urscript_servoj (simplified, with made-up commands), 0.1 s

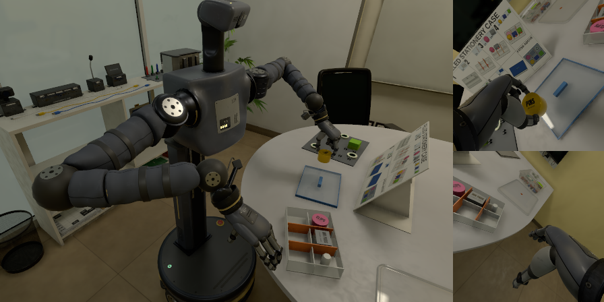R joints 48 81 -50 133 61 -63 41, 440 -280 175, 0 0 -100, 97 26 0, 96, tips 15 -12 123, 21 106 124, 4 106 125, -13 107 122, -28 104 102. L joints 84 104 -103 138 50 -48 47, 369 372 126, 0 0 -100, -100 4 0, 33, tips 15 -13 125, 15 -78 125, 6 -45 62, -10 -43 56, -22 -42 51. Torso joints 644. Base. Camera 653 -647 705, -55 66 -52, 76 65 2
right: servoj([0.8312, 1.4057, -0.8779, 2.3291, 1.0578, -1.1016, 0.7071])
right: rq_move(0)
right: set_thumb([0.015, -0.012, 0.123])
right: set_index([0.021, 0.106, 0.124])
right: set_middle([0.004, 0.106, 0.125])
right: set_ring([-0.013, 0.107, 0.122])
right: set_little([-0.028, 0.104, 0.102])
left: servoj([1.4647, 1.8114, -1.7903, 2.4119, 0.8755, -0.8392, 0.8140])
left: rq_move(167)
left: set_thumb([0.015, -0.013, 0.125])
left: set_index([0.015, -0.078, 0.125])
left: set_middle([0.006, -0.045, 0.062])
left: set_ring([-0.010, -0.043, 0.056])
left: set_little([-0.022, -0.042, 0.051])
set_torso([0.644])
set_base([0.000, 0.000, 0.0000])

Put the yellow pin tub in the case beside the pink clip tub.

right: servoj([0.8309, 1.4056, -0.8782, 2.3280, 1.0582, -1.1005, 0.7064])
left: servoj([1.4576, 1.6461, -1.7934, 2.4781, 0.7525, -0.9577, 1.0265])
left: rq_move(208)
left: set_thumb([0.016, -0.026, 0.123])
left: set_index([0.016, -0.066, 0.124])
left: set_ring([-0.011, -0.043, 0.056])
left: set_little([-0.022, -0.042, 0.050])
set_base([0.000, 0.000, -0.0006])
